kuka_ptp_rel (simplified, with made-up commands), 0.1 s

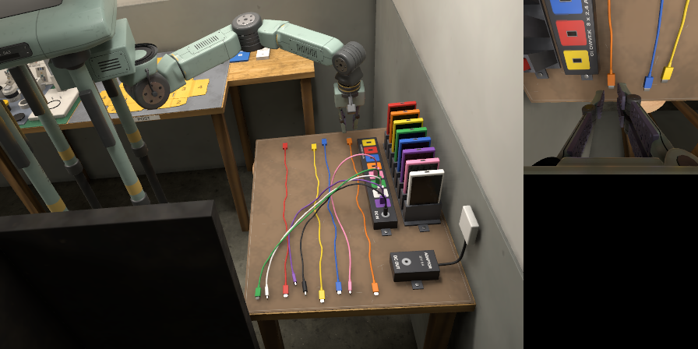R joints -22 98 93 81 88 93 47, 798 -153 833, 4 14 -99, -96 27 0, 21. Torso joints 621. Base. Camera 403 -1226 1665, 7 75 -66, 97 -22 -15

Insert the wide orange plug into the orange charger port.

PTP_REL {A1 0.50, A2 -0.76, A3 0.64, A4 -0.02, A5 0.57, A6 -0.59, A7 -0.99}
